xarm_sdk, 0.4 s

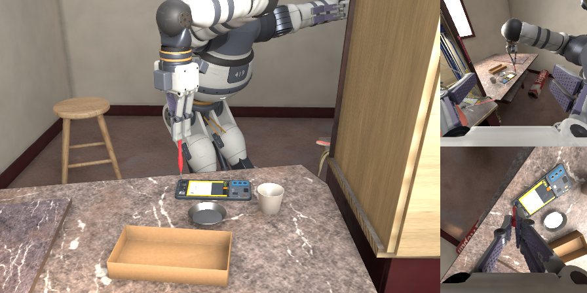R 340 -461 130, 0 0 -100, 100 8 0, 5. L 348 88 327, -5 -100 -7, -99 6 -15, 120. Camera 971 -960 461, -65 64 -42, 70 71 1
right.set_servo_cartesian([340.4, -461.4, 130.5, 179.9, 0.0, 94.6])
right.set_gripper_position(39)
left.set_servo_cartesian([347.6, 88.2, 327.1, -114.4, -80.2, -158.9])
left.set_gripper_position(850)

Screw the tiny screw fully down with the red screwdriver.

right.set_servo_cartesian([341.3, -460.2, 129.4, 179.9, 0.0, 52.7])
right.set_gripper_position(50)
left.set_servo_cartesian([347.8, 88.2, 327.4, -114.2, -80.2, -159.1])
